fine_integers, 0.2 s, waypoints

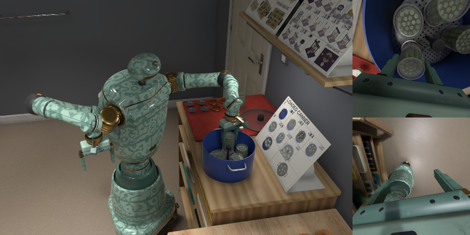R 230 -419 195, 0 0 -100, -48 -88 0, 110. L 546 154 117, -1 0 -100, -41 -91 1, 61. Base. Camera 1132 -1045 1100, -51 66 -54, 80 60 -1
22984,-41908,19531,30418,-7791,48,11000,54579,15406,11732,30652,-6615,-111,6106,0,0,0

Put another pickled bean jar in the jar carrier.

22914,-41923,19555,30418,-7792,56,11000,54527,15395,10680,30641,-6610,-112,5091,2,16,-2
